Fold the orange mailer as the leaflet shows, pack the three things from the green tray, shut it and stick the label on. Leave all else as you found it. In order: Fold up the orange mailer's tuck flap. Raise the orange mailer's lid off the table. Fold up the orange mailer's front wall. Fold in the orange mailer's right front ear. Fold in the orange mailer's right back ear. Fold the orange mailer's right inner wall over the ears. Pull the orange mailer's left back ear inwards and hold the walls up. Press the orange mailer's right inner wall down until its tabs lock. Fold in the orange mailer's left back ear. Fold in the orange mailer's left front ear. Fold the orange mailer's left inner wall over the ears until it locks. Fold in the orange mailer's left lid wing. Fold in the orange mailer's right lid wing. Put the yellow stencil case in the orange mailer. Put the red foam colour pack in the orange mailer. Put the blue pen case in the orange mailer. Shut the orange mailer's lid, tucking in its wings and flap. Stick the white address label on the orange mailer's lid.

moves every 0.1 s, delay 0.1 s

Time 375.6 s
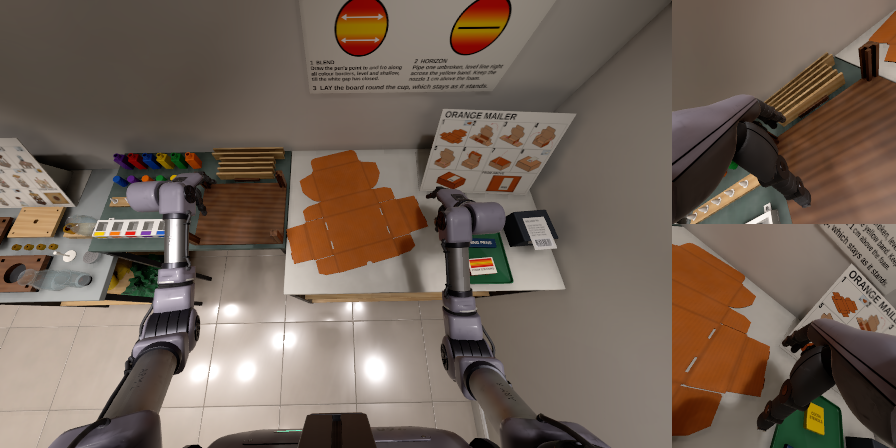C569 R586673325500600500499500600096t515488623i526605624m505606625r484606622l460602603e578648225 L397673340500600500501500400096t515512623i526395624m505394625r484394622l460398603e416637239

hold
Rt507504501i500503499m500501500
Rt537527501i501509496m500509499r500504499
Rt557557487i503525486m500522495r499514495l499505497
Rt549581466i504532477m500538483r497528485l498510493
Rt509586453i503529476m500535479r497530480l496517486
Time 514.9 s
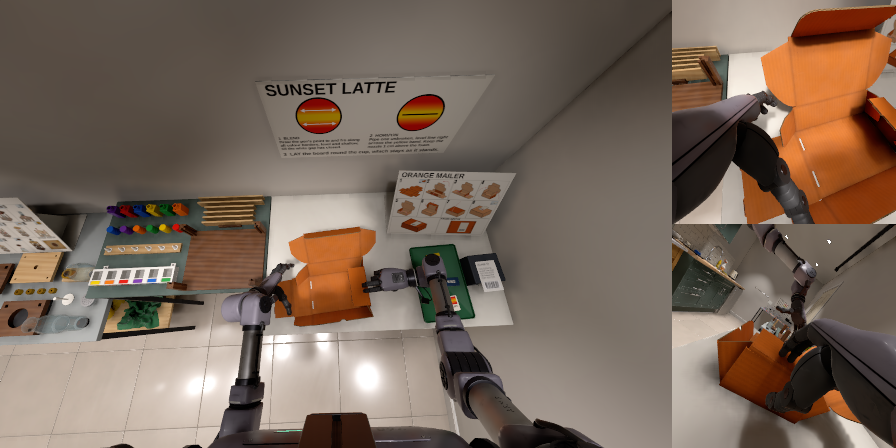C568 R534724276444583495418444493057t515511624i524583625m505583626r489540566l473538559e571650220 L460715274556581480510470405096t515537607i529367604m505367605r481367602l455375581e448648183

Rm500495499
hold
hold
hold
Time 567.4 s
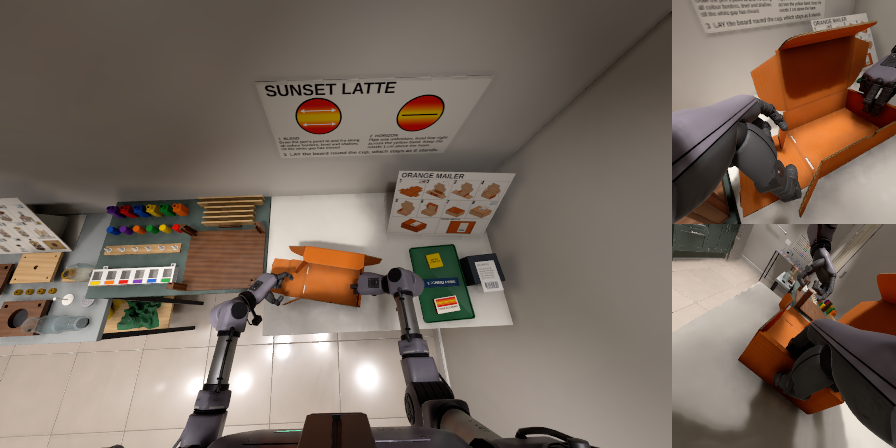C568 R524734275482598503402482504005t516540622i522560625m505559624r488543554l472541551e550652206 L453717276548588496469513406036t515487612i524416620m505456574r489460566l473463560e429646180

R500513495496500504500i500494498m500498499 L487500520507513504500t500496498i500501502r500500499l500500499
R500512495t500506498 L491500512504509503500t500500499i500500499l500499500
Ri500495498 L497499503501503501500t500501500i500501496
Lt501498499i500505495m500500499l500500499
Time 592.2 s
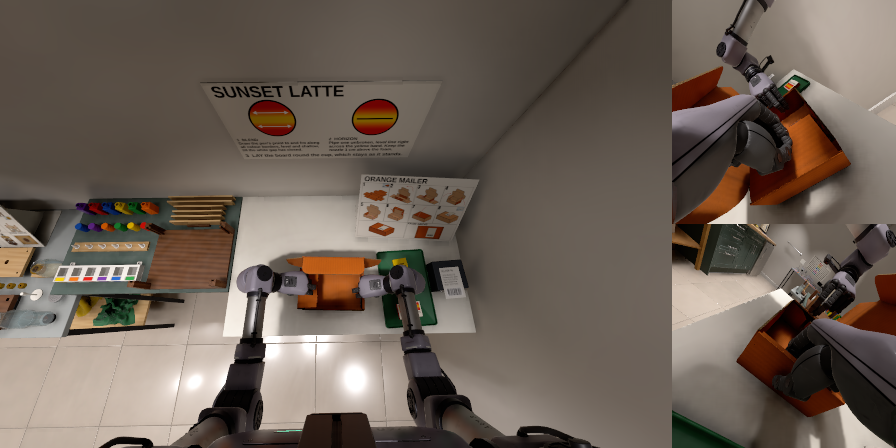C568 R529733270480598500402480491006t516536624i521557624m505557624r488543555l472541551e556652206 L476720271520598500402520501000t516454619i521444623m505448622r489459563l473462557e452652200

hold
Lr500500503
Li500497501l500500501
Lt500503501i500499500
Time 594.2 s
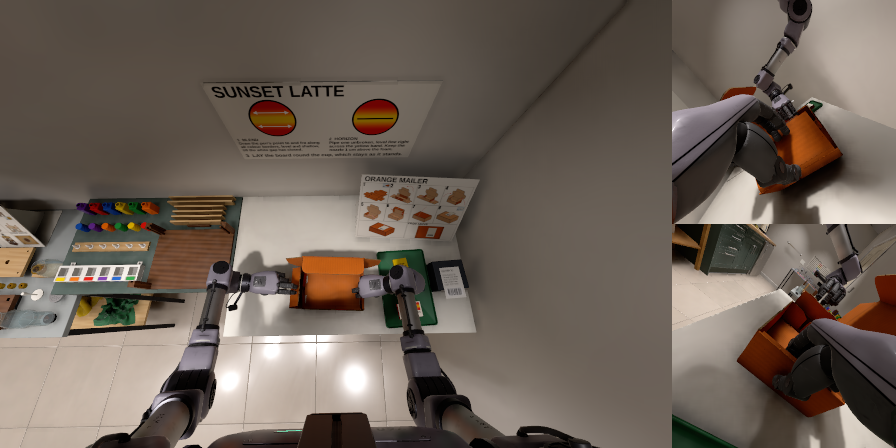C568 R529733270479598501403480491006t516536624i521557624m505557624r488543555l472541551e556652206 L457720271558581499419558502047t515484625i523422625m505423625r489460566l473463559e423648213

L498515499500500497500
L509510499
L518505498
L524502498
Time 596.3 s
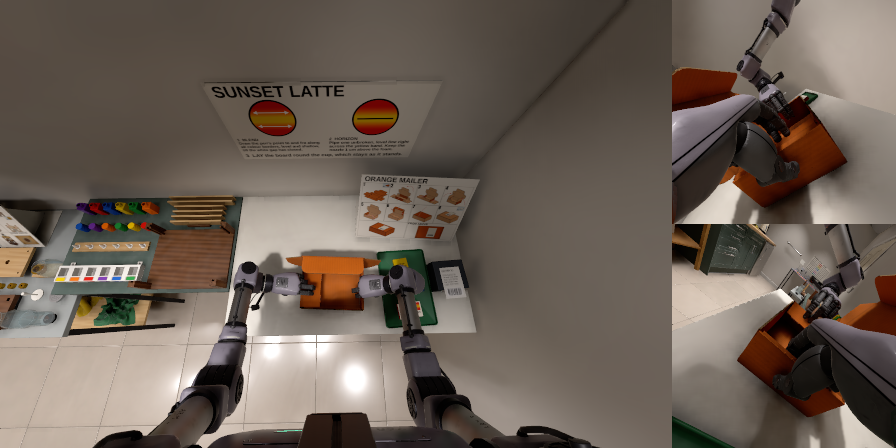C568 R528733271479598501403479491006t516536624i521558625m505557624r488543555l472541551e556652207 L474728272548588499412548503038t515478624i523426625m505425625r489460564l473463558e439651212

L499504499500500507500t500496500i500506499m500504500
L499504499500500507500m500504500
L500504499500500507500t500496499i500505499l500499499
L499503499500500507500t501496499m500503499
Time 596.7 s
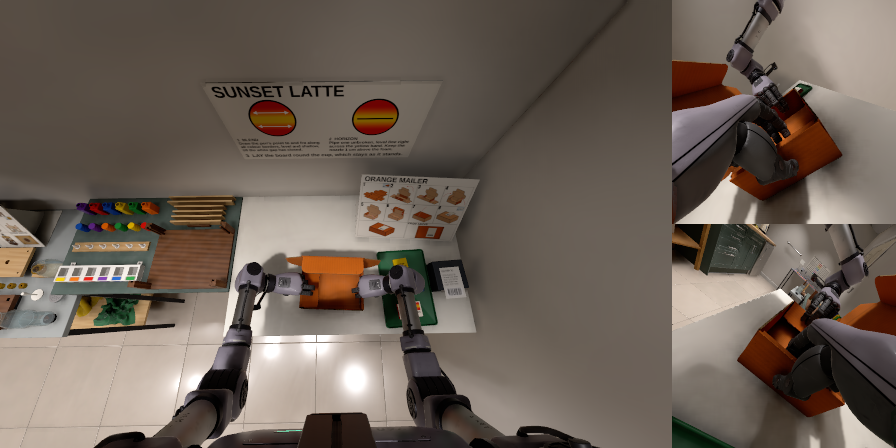C568 R528733271479598501403479491006t516536624i521558625m505557624r488543555l472541551e555652207 L473730272539592499408540502033t515476624i523429625m505429625r489460563l473462557e441652210

L498503499500500507500
L498503499500500507500i500504499
L498502499500500507500m500502500
L498502499500500507500t500499501i500504500
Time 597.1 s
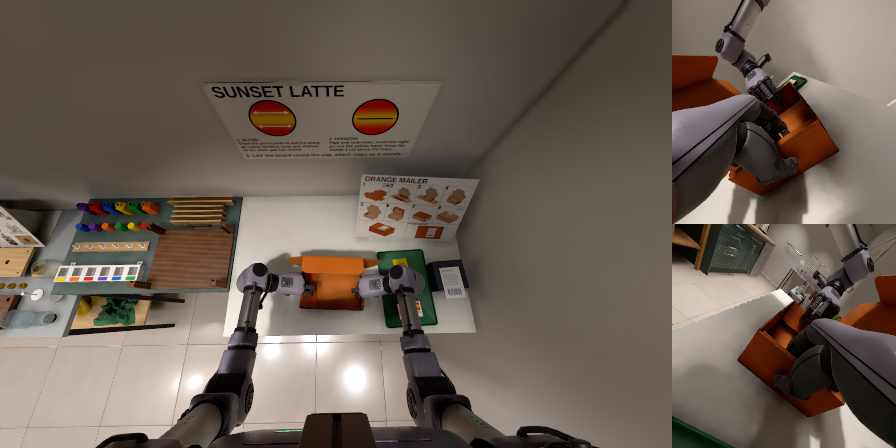C568 R528733271479598501403479491006t516537624i521558625m505557624r488543555l472541551e555652207 L473731272529596499404529502029t516473623i523430625m505430624r489460563l473462557e445652207

L497502499501500505500t500498500i500502500
L497501499501500503500
Lt500497500i500504500m500503500
Lt500498500
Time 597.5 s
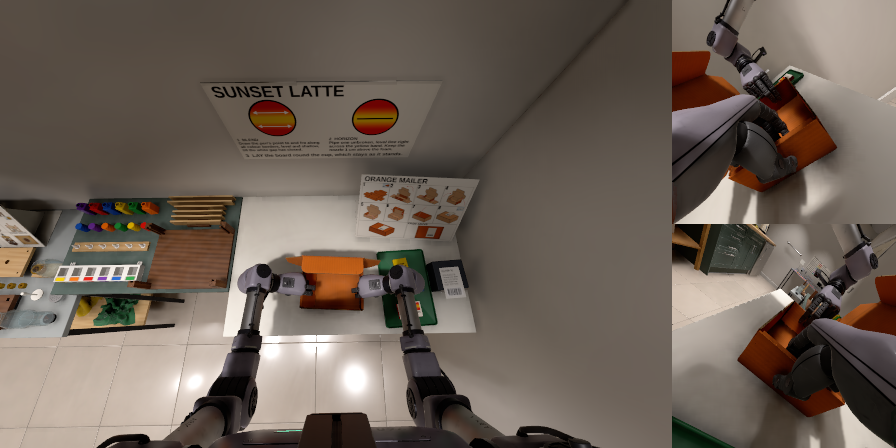C568 R528733271479598501403479491006t516537624i521558625m505557624r488543555l472541551e555652207 L472731272525597500403525503027t516472623i523430625m505430625r489460563l473462557e446652206

hold
hold
Lt500496499i499506499m500505499
Lt500495499i499507499m500506499r500499499
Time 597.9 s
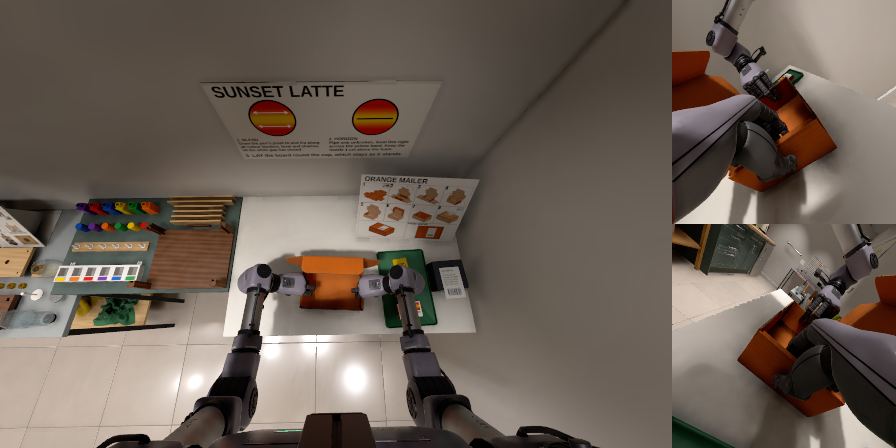C568 R528733271479598501403479491006t516537624i521558625m505557624r488543555l472541551e555652207 L472731272524597500403524503025t516470623i522431626m505431625r489460563l473462557e446652206

Lt500494498l500500499
Lt501492498i499507498m500506498
Lt501491498i499508498m500506498r500500499
Lt501491498m500506498
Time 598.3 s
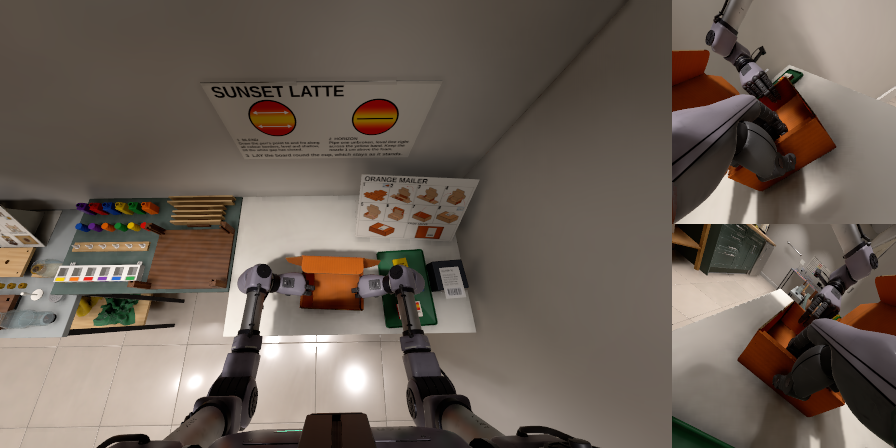C568 R528733271479598501403479491006t516537624i521558625m505557624r488543555l472541551e555652207 L472731272524597500403524503017t516467623i522435625m505435624r489459562l473462556e446652206

Lt501490497i499507498m500506498r500500499l500500499
Lt501489497i499507498m500506498r500500499
Lt501488496i499508498m500506498
Lt501487496m500506498r500500499
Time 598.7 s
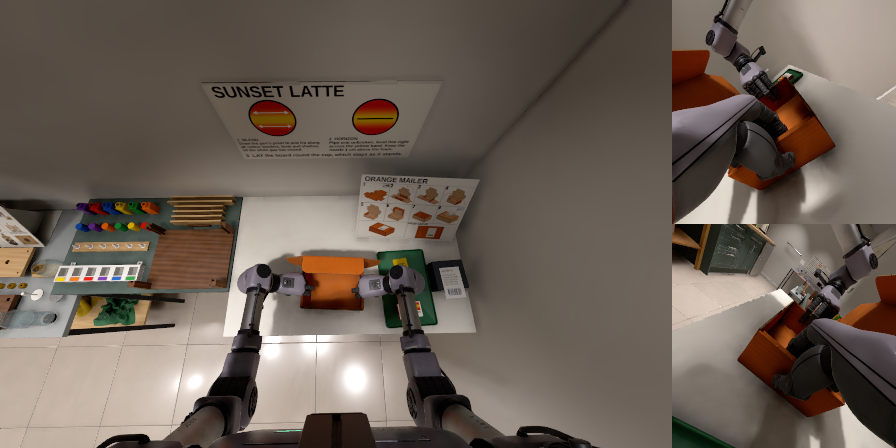C568 R528733271479598501403479491006t516537624i521558625m505557624r488543555l472541551e556652207 L472731272524597500403524503014t515466623i522437625m505437624r488459560l473462555e446652206

Lt502486496i499508498m500507498
Lt502484495i499509497m500508497l500500499
L501501498t502483494i499510497m500509497r500500499
Lt502481493i499511497
hold
L501501499499500500500t503479492i499511496m500510496r500499499l500499499
Lt503478491i499512496
Lt503476491m500511496
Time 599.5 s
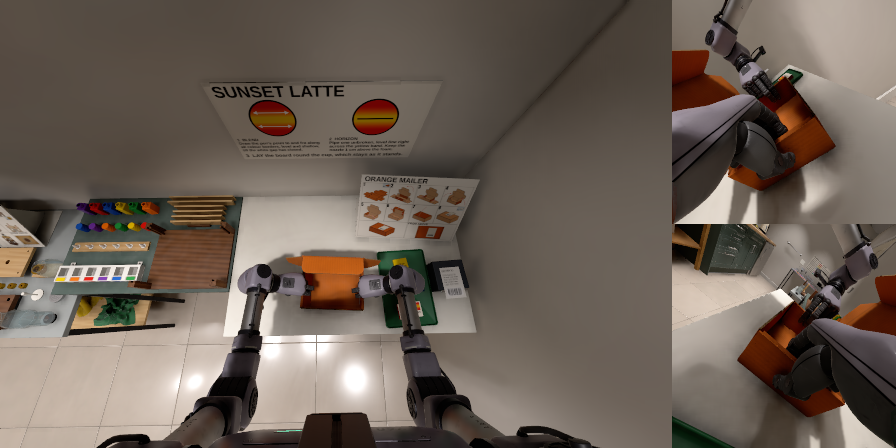C568 R528734271479598501403479491006t516537624i521558625m505557624r488543555l472541551e556652207 L472731272524597499403524503013t515466623i522438625m505438625r488458559l473461553e447652207

Lt503475490i499512496m500511495r500500499
hold
Lt504473488i499514495m500512494l500500499
hold
Lt504472487i499515495m500513494
Lt504471486i499515494r500499499
hold
Lt504469485i499516494m500514493l500499499
L501501498500500499500
L500505498500500493500t505467483i499517493m500515492r500500499
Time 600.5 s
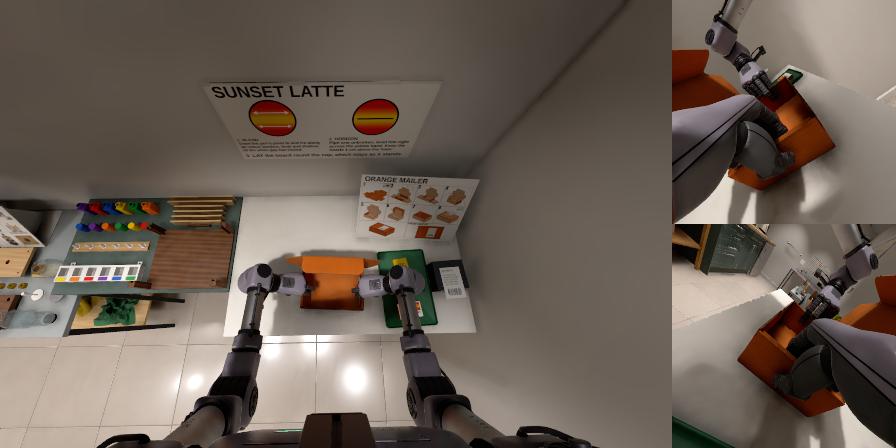C568 R528733271479598501403479491006t516537624i521558625m505557624r488543555l472541551e556652207 L472731272524597499403524503012t515465623i522438625m505438625r488457557l472460552e446652207

L498509498499500485500
L498513498499500482500
L498515498499500482500t504470485i498520492m500518492
L501514498500499488500
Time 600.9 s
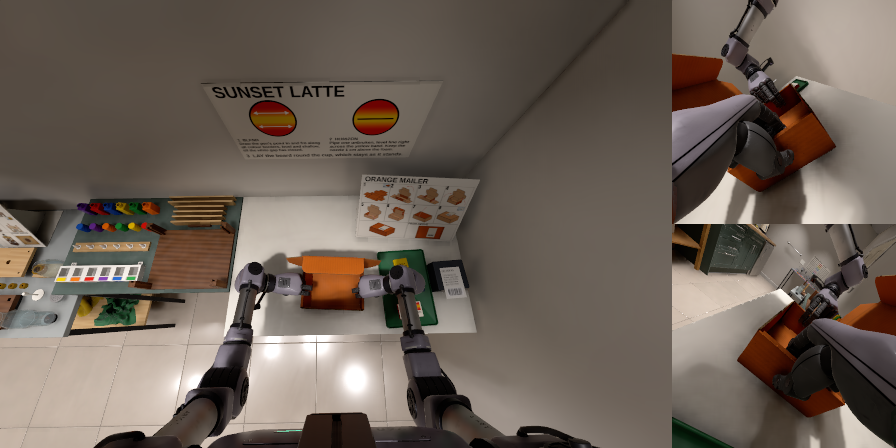C568 R528734271479598501403479491006t516536624i521558625m505557624r488543555l472541551e556652206 L471733272543590499410543503012t515461621i522434626m505434625r488457556l472460551e438651216

hold
Lt504476488m500522490
hold
hold
L506511497
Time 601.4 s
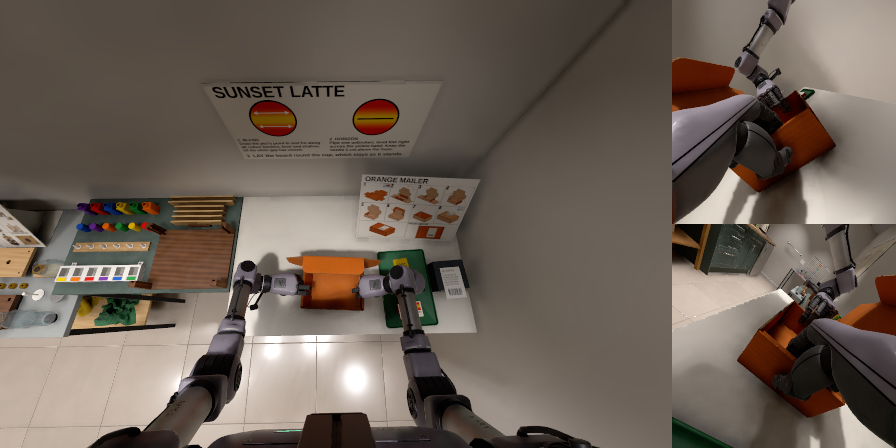C568 R528734271479598501403479491006t516536624i521558625m505557624r488543555l472541551e556652206 L471733272550586499414550503011t516459619i522432626m505432626r488457556l472460551e437650218

L507512497
L509513497
L510513497
hold
L510513497
hold
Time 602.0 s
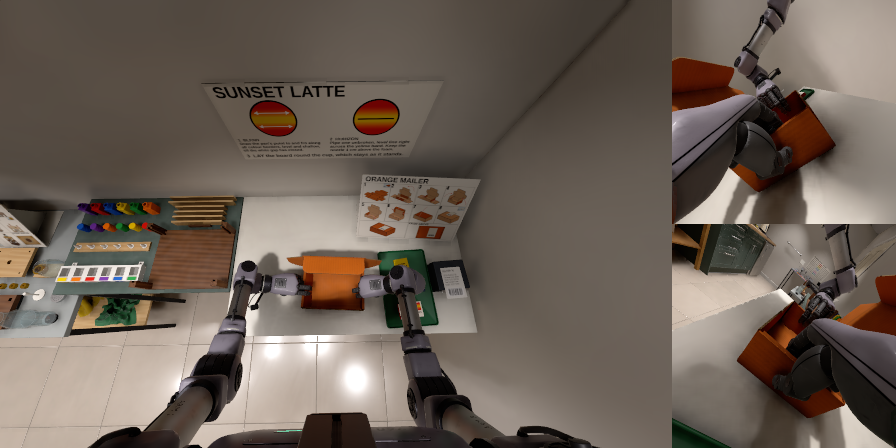C568 R528734271479598501403479491006t516536624i521557624m505557624r488543554l472541551e556652206 L471733272550587499413550503011t516459619i522432626m505432626r488457556l472460551e437651218

hold
L510510497499500506500
L510507497499500512500
L509505497500499514500
L508503497500499515500
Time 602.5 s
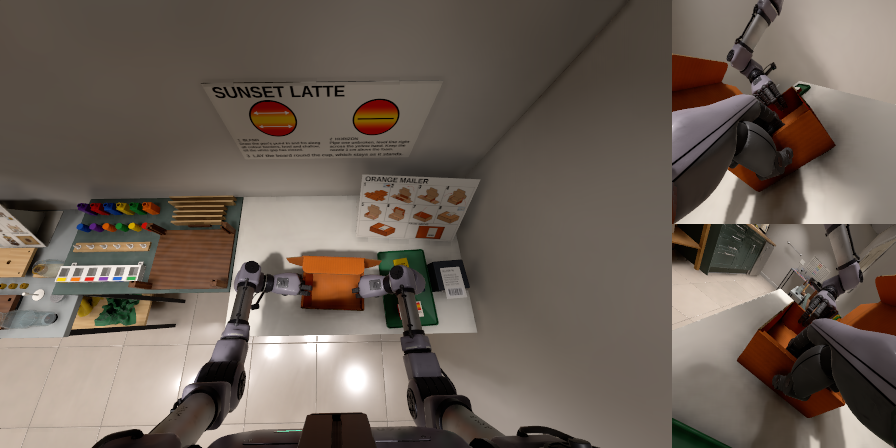C568 R528733271479598501403479491006t516536624i521557625m505557624r488543554l472541551e556652206 L471732272538592499408538503012t516461620i522435625m505434625r488457556l472460551e441652212

L506501498500499515500
L504500498500500514500
L502501498500500509500t504470486i498519493m500517493
Lt505468484
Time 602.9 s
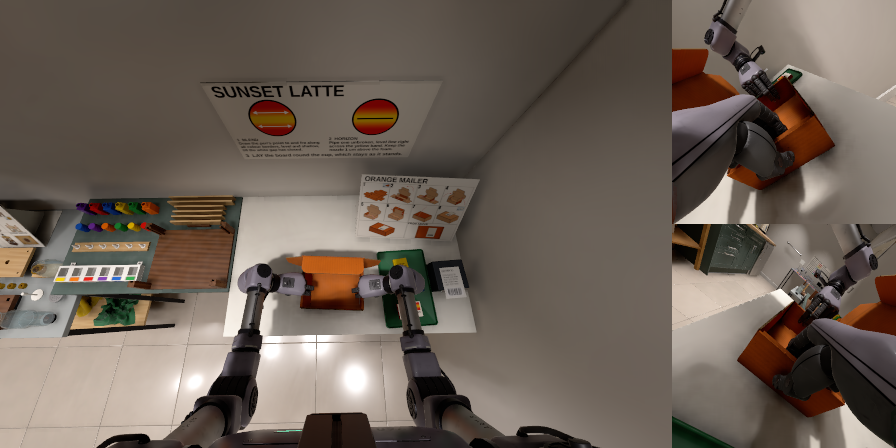C568 R528733271479598501403479491006t516536624i521558625m505557624r488543555l472541551e555652206 L472731272522598499402522503012t515465622i522438625m505438624r488457556l472460551e448652206

hold
hold
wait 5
L498501498500500494500
L496500498499500487500
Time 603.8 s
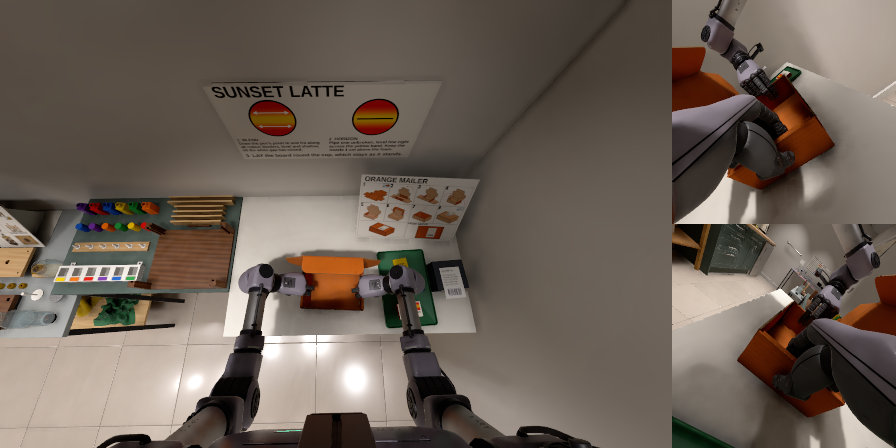C568 R528733271479598501403479491006t516536624i521558625m505557624r488543555l472541551e555652207 L472731272525597500403525503012t515465622i522438625m505438624r488457556l472460551e446652207

L495500499499500484500
L495498499500500485500
L496498499500500490500
hold
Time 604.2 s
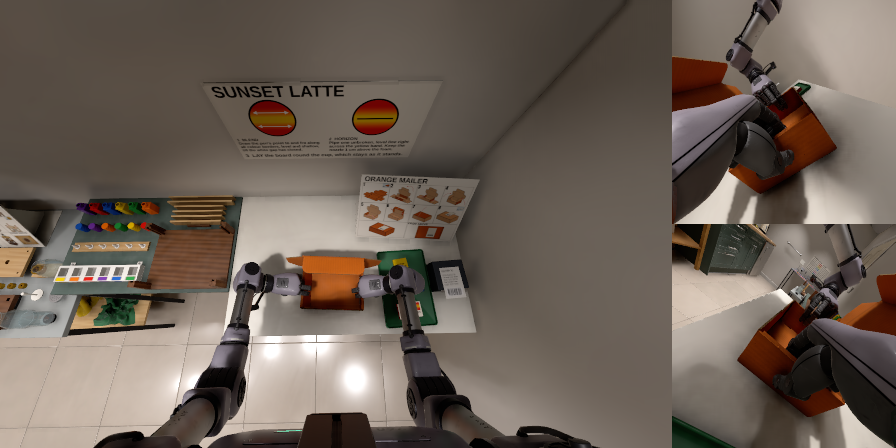C568 R529733271479598501403479491006t516537624i521558625m505557624r488543555l472541551e556652206 L471731272542591499409542503011t515462622i522436626m505436626r488457556l472460551e439651211

Li498520492m500519490
hold
hold
L502501498504499506500t502484494i499511497m500510496
L505501498509499513500t500499500i500500501m500501500
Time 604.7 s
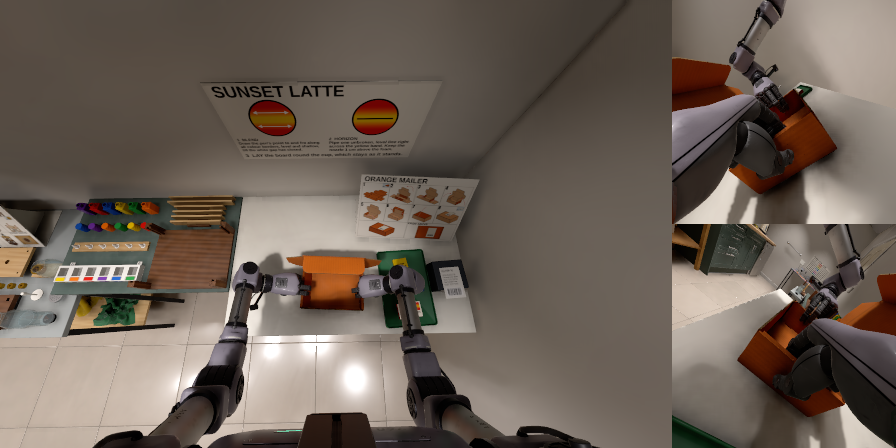C568 R528733271479598501403479491006t516537624i521558625m505557624r488543555l472541551e555652207 L471731272542591500409542503011t515462622i522436626m505436626r488457556l472460551e438651212

L507502497511498515500t500501500i500499500m500499500
L508503498511498515500
L507505499511498515500t500498499i500498499m500498500
L506508499511497516500t500498499m500499500
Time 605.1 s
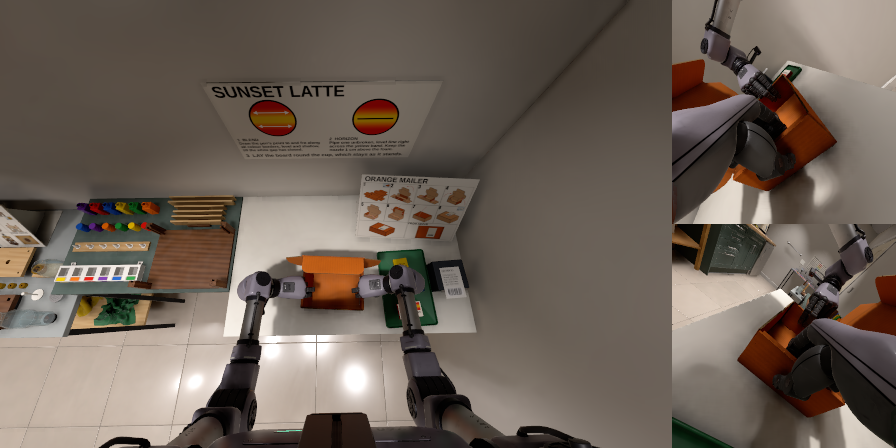C568 R528734271479598501403479491006t516536624i521558625m505557624r488543555l472541551e556652207 L473732272518597517402517506019t515468623i522433626m505434626r488457556l472460551e450652198

L505509499511496516500i500498500m500498500
L505508499510496515500i500499500
L503506499507498510500t501495498
Lt501500501i500505499m500504498r500503510l501503508
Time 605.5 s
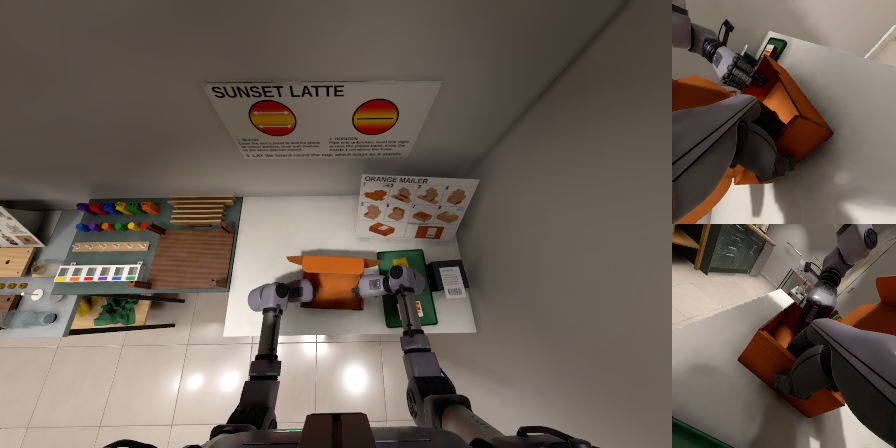C568 R528734271479598501403479491006t516537624i521558625m505557624r488543555l472541551e556652207 L474735273499595530400498502024t514470623i522431626m505432626r488457556l472460551e459650193

Lt501494499i499507498m500507497r500502508l501502507
Lt502487497i499510497m500510496r500501503l500501503
Lt502481494i499510497m500509497r500500497l500500498
Lt502482495i499508498m500507498r500500497l500500498
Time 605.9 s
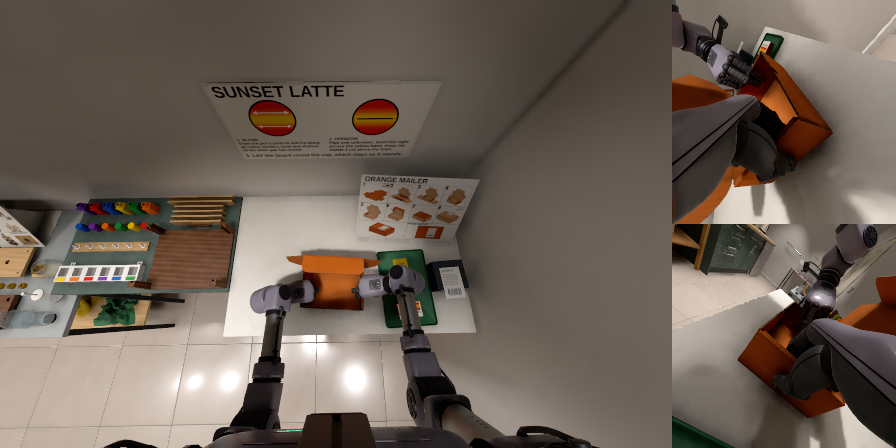C568 R528734271479598501403479491006t516537624i521558625m505557624r488543555l472541551e556652207 L474735273497595531400497502020t515470623i522435625m505437624r489459562l473462557e461650191

Lt502480494i499508498r500500497l500500498
Lt504470487i499514496m500512495r500499497l500500498
L499501498t505465483i499517494m500515493
L498501498499500498500t505464483i499518494m500516493r500499498l500499498
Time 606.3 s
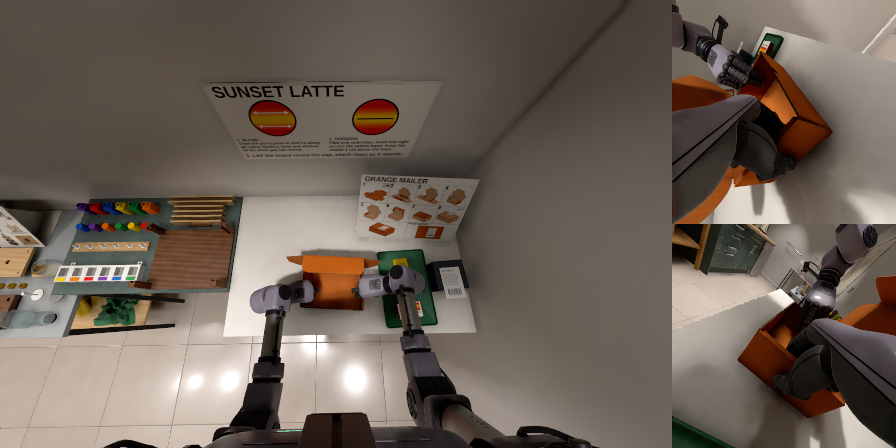C568 R528734271479598501403479491006t516537624i521558625m505557624r488543555l472541551e556652207 L473735273497595531400497502016t515468623i522436625m505437624r488459558l473462554e461650191

L498500498499501495500r500499498l500499498
L498499498500502494500
L499499498500502495500i499512496m500511496r500499499l500499499
L500500499499501496500
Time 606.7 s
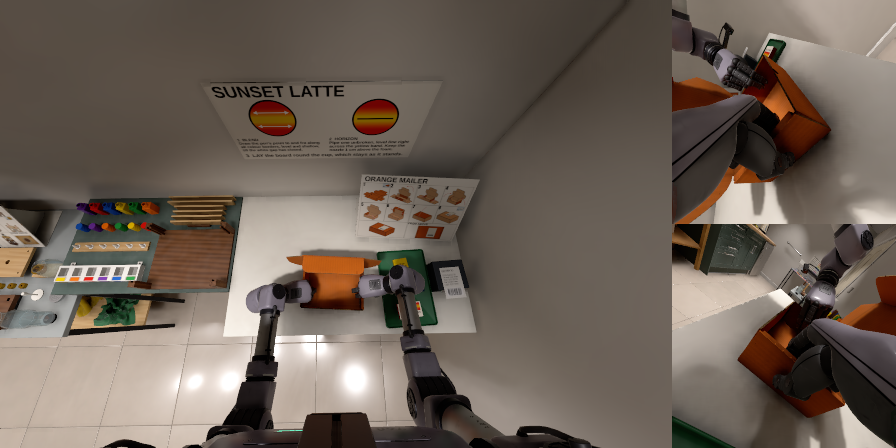C568 R529733271479598501403479491006t516537624i521558625m505557624r488543555l472541551e556652206 L472735273504595531400503504008t515465622i522441624m505442623r488457556l473461552e456650192

L500500499
hold
hold
L500500498498501497500
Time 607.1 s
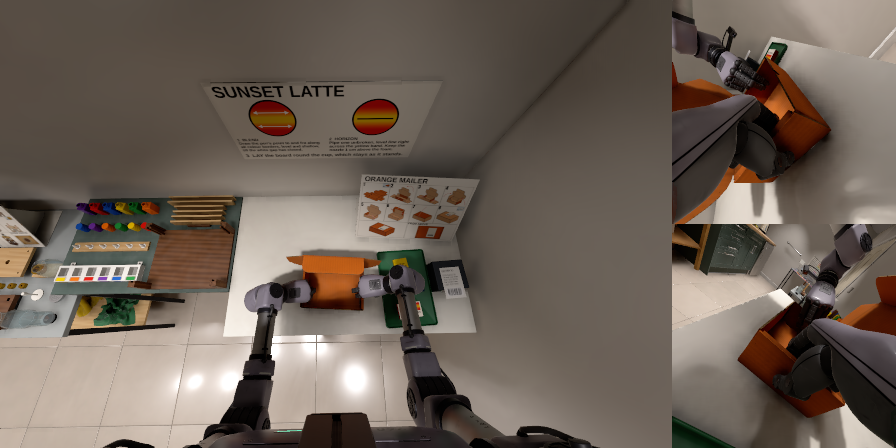C568 R529734271479598501403479491006t516537624i521558625m505557624r488543554l472541551e556652207 L472735273506595531400504505008t515464622i521442624m505442624r488456556l472460552e455651193

L499500499496501494500
hold
Lt505468483l500499499
L500501499499500499500
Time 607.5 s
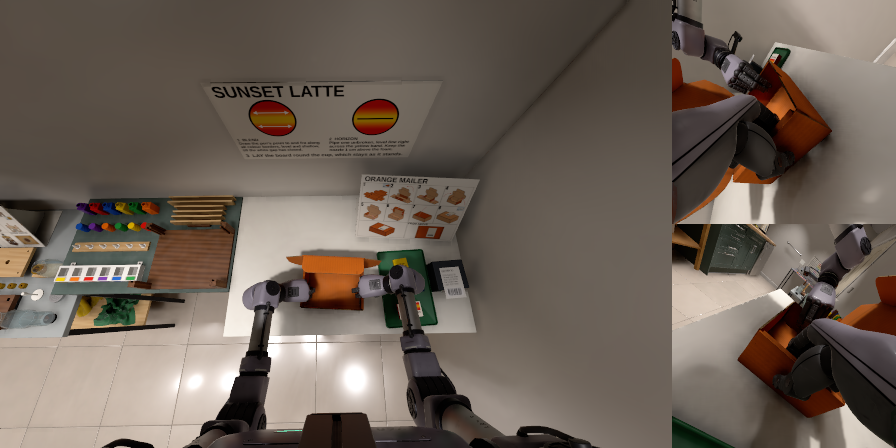C568 R528734271479598501403479491006t516537624i521558625m505557624r488543555l472541551e556652207 L472735273510595528401509506008t515464622i521442624m505442624r488456556l472460551e453651194

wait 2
L500499499494500497500t503473487i500508496m500507496
L499498499488500495500t503477489i500506497m500505497
L498498499486500495500t503479491i500504498m500503498
L498499499486500495500t503480492i500502499m500502499
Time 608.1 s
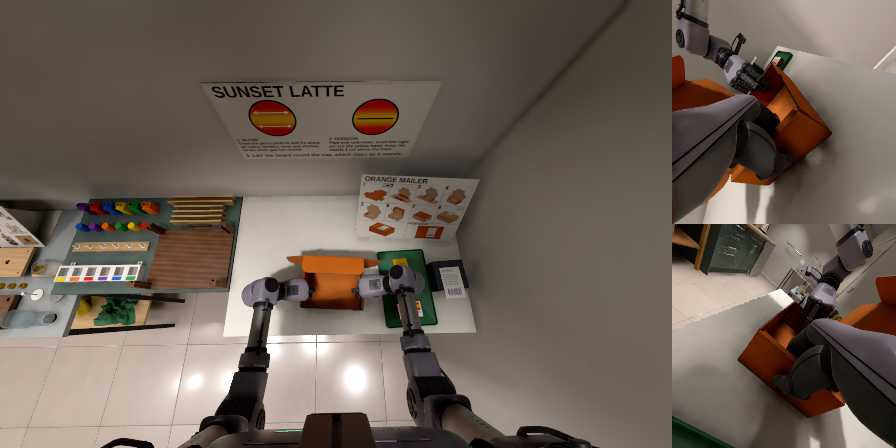C568 R528733271479598501403479491006t516537624i521558625m505557624r488543555l472541551e556652207 L472734272513597521401512506008t514465623i521442623m505442624r488456556l472460551e451652197

L499499499486500495500t503482493
L499500499487501495500i500502500m500502499
L498504499491500495500
L498508499495500495500t505482493i500501500m500501500
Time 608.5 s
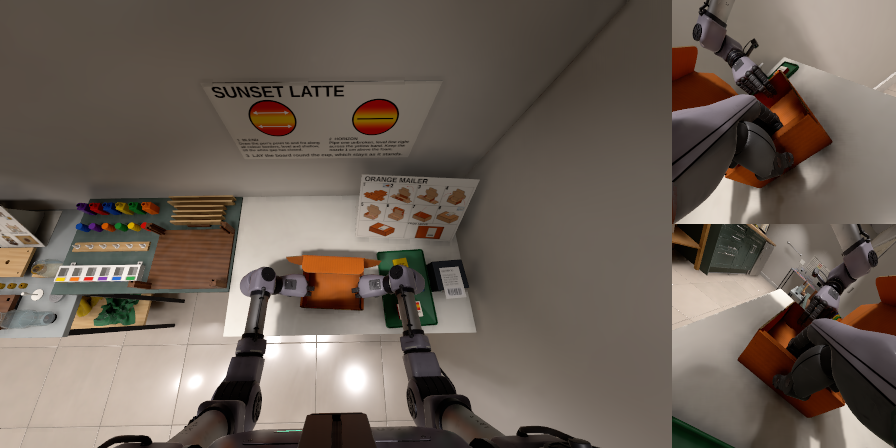C568 R528734271479598501403479491006t516537624i521558625m505557624r488543555l472541551e556652207 L472733272519598503402519504009t512465623i521442624m505441624r488456556l472460551e449652205

L498511498t504486495i500504498m500505497
L498513498
L499514496497498504500
L500515495497498508500m500503498
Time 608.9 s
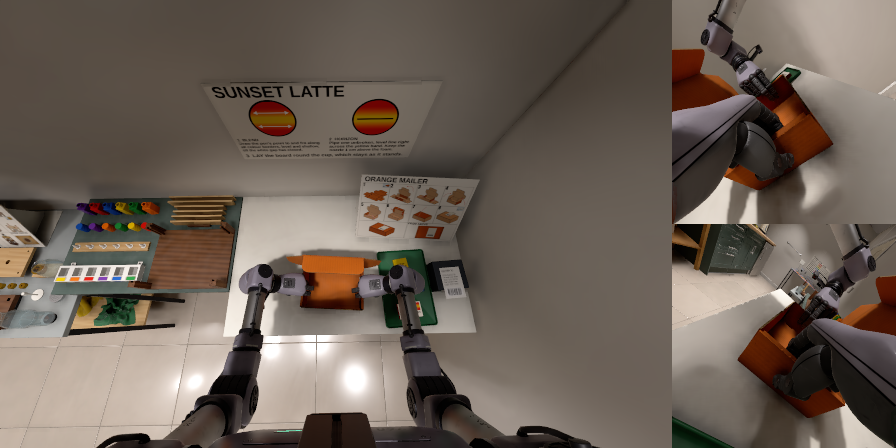C568 R528734271479598501403479491006t516537624i521558625m505557624r488543555l472541551e556652207 L472733272523597502403523505009t513466623i521443623m505443623r488456556l472460551e448652206

L500515494496499507500
L499514494495499502500
L499513494495499497500m500503499
L499511494495500495500
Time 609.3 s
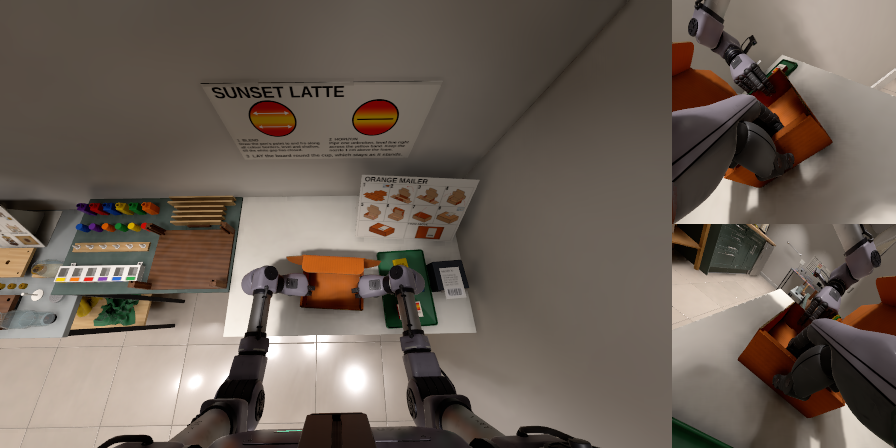C568 R528734271479598501403479491006t516537624i521558625m505557624r488543555l472541551e556652206 L472733272516599504401516504009t513466623i521443623m505443623r488457554l472460551e450652205

hold
Li500502500
L500512494496499499500
hold
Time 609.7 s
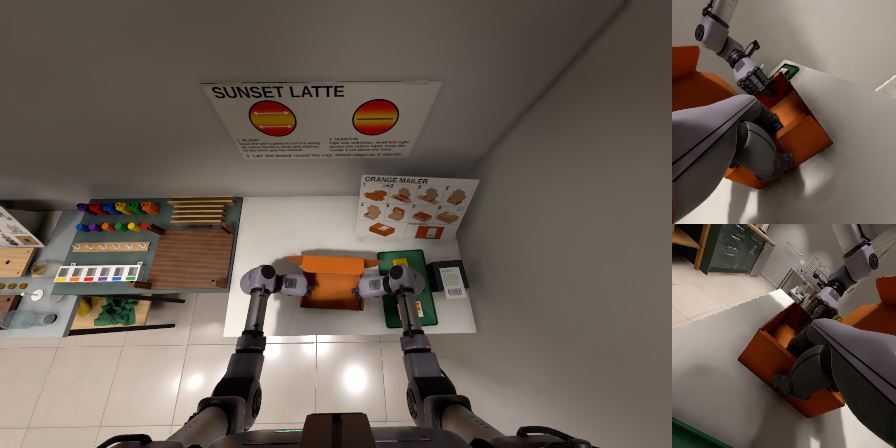C568 R528734271479598501403479491006t516537624i521558625m505557624r488543554l472541551e556652206 L472733272520598503402520505009t513467623i521443623m505443623r488456555l472460551e449652206

Li500502499
L500511494497499500500t504481493i500504498m500505498
L500509495501499502500t506470487i499510496m500510495r500501501
L500507497506500505500t506468485i499511495m500511494
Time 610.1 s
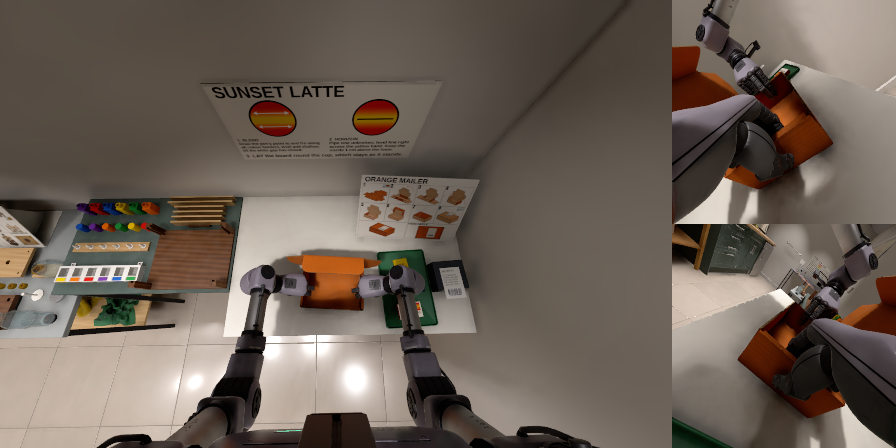C568 R528734271479598501403479491006t516537624i521558625m505557624r488543554l472541551e556652206 L472733272520598503402520504009t513467623i521443623m505443623r488456555l472460551e449652206

L501506497510500507500t506466484i499514495m500514494
L502505498512499507500m500514493
L502505499513498507500
L503505499512498507500i499514494m500514493
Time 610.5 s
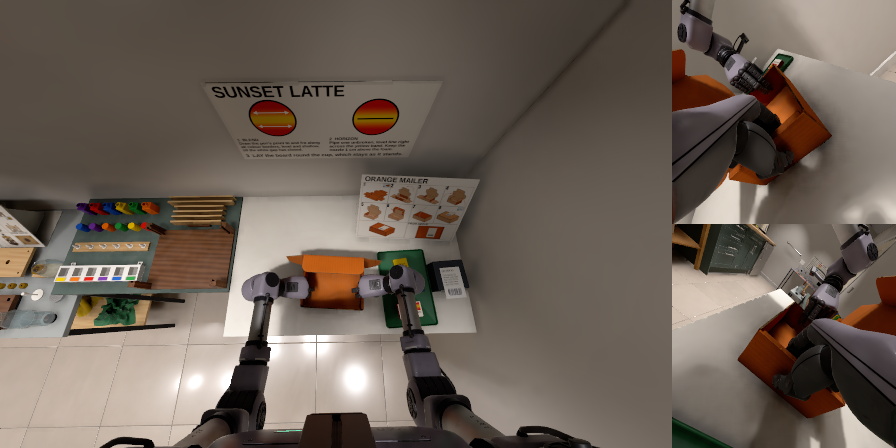C568 R528733271479598501403479491006t516536624i521558625m505557624r488543554l472541551e556652207 L472734273511598518401510506003t514462622i521445623m505444623r488457556l472460551e453652199

L503506499513498508500
L503506499513498507500
L501506500
L498505500503500500500
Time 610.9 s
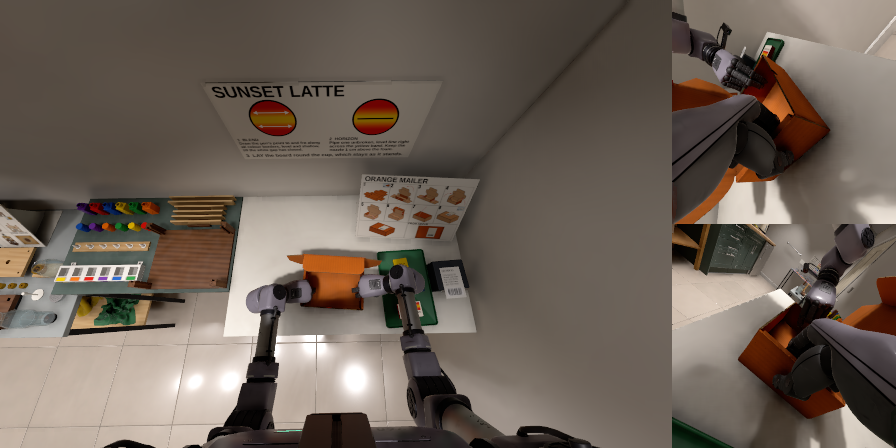C568 R528734271479598501403479491006t516537624i521558625m505557624r488543554l472541551e556652207 L472734273500593536400498504003t514463622i521445623m505444623r488457556l472460551e459650190

L497504499
L496504498500501499500
hold
hold
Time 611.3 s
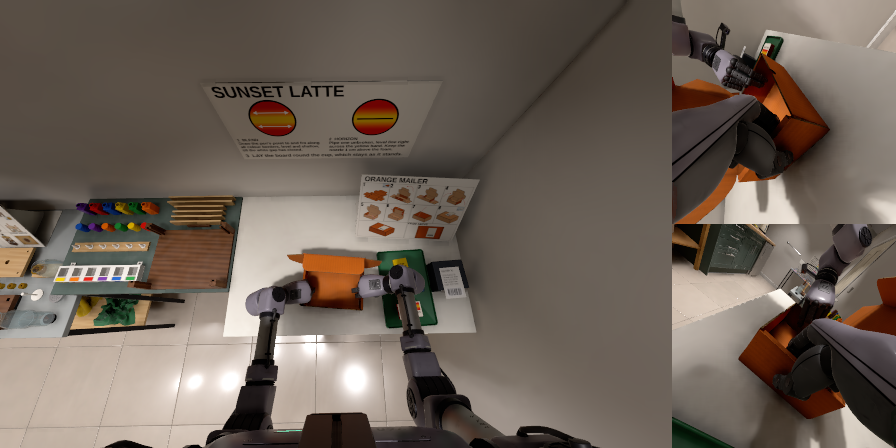C568 R528733271479598501403479491006t516537623i521558625m505557624r488543554l472541551e555652207 L472734274502593537400500505003t514462622i521444623m505444624r488457556l472460551e457650190

hold
L497503496495500498500t505474488i499512495m500513493r500500499
L498502493490500495500t504478491i499510496m500511494
L498501492487500494500t504480492i499509497m500510495
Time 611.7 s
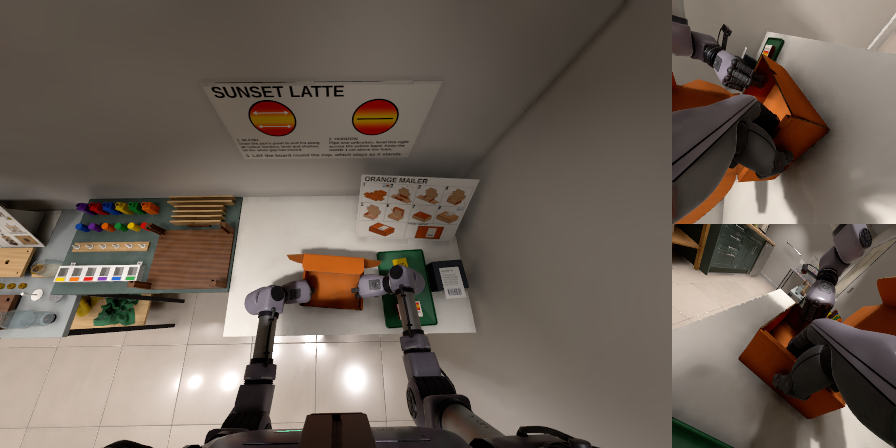C568 R528734271479598501403479491006t516537623i521559625m505557624r488543554l472541551e555652207 L472734273503594535400502505004t513462622i521444623m505444624r488457556l472460551e456650191

L498500492487500494500t504482493i499508497m500509495
L499499494487500494500t504483494i499508497m500509496
L499499496486500493500t503484495i499508497m500508496
L499499498486500493500t503485495i499507497
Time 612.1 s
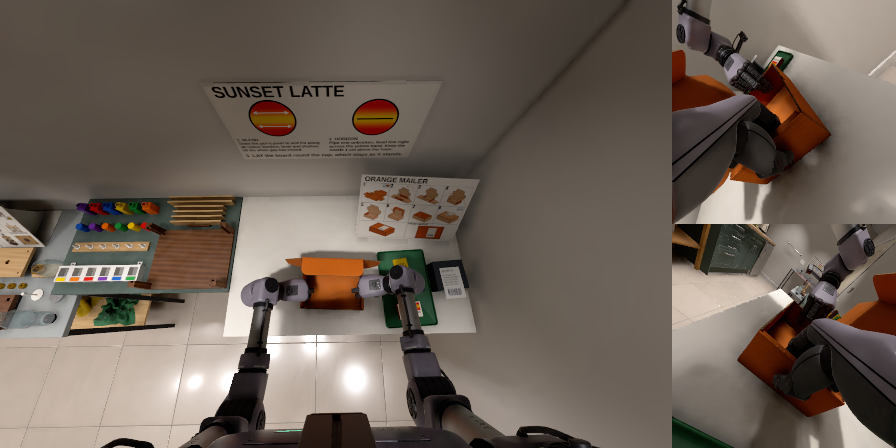C568 R528733271479598501403479491006t516537624i521558625m505557624r488543555l472541551e555652206 L472734271512598517401512503004t514463622i521444624m505444624r488457555l472460551e452651197

L499500500488501493500
L498504499492501495500m500507497
L498509497i500505498m500506497
L499512496498499501500
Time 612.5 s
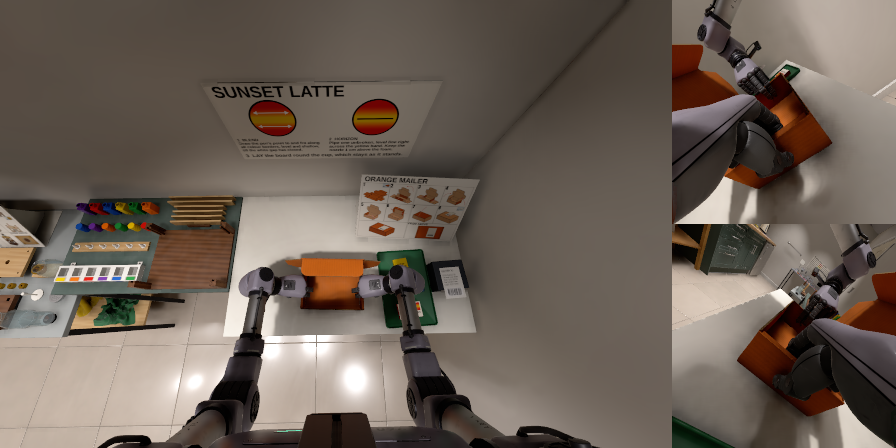C568 R528734271479598501403479491006t516537624i521558625m505557624r488543555l472541551e555652207 L472733270521598501402521502005t513465624i521445624m505445624r488456555l472460551e447652205

L500513495498499504500m500505497
L500513495497499504500
hold
L499511495497500499500
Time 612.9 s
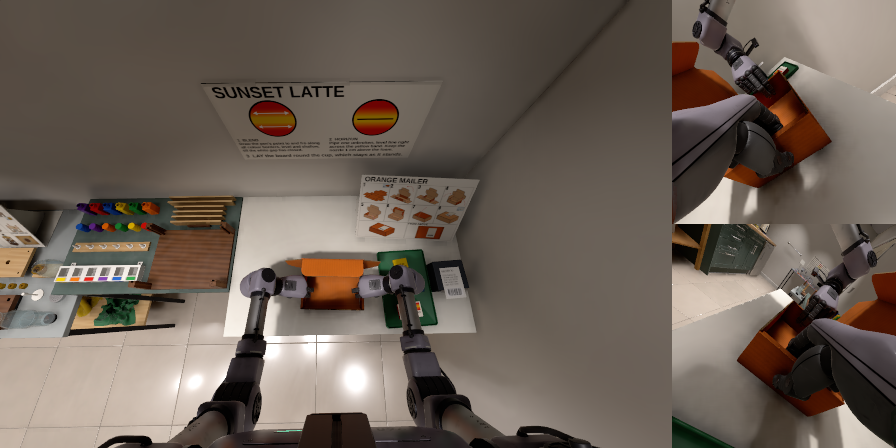C568 R528734271479598501403479491006t516536624i521558625m505557624r488543555l472541551e556652206 L472734270518598503402517502005t513464623i521444624m505444623r488457555l472460551e449652204

L499510495497500497500
L499510495496499497500
hold
hold
